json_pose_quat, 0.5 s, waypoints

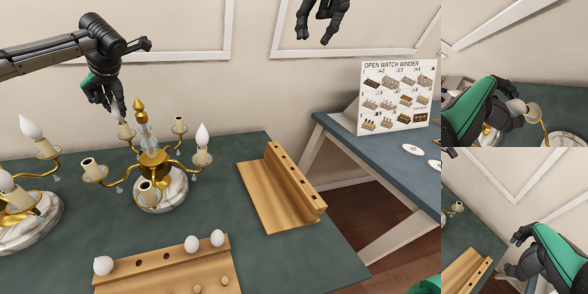R 536 -329 465, 1 0 -100, 98 20 1, 44, tips 15 17 124, 24 76 125, 6 76 125, -10 40 66, -21 39 60. L 682 150 254, -2 -2 -100, -76 -65 3, 40, tips 15 -20 124, 24 -75 125, 7 -74 125, -10 -40 63, -22 -40 56. Base. Head -14 32. Camera 154 -22 519, 73 -21 -65, -24 -97 4
{"right": {"position": [0.536, -0.329, 0.465], "rotation": [0.001, 0.632, 0.775, 0.004], "gripper": 0.044, "thumb": [0.015, 0.017, 0.124], "index": [0.024, 0.076, 0.125], "middle": [0.006, 0.076, 0.125], "ring": [-0.010, 0.040, 0.066], "little": [-0.021, 0.039, 0.060]}, "left": {"position": [0.682, 0.150, 0.254], "rotation": [0.012, 0.909, -0.416, -0.006], "gripper": 0.040, "thumb": [0.015, -0.020, 0.124], "index": [0.024, -0.075, 0.125], "middle": [0.007, -0.074, 0.125], "ring": [-0.010, -0.040, 0.063], "little": [-0.022, -0.040, 0.056]}, "base": [0.000, 0.000, 0.000], "head": [-0.250, 0.556]}

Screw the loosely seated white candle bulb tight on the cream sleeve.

{"right": {"position": [0.537, -0.329, 0.465], "thumb": [0.014, 0.017, 0.124], "index": [0.024, 0.077, 0.125]}, "left": {"position": [0.679, 0.149, 0.254], "rotation": [0.009, 0.967, -0.254, -0.011], "thumb": [0.015, -0.019, 0.124], "ring": [-0.010, -0.040, 0.066], "little": [-0.021, -0.040, 0.059]}, "base": [0.000, 0.000, -0.001], "head": [-0.247, 0.556]}
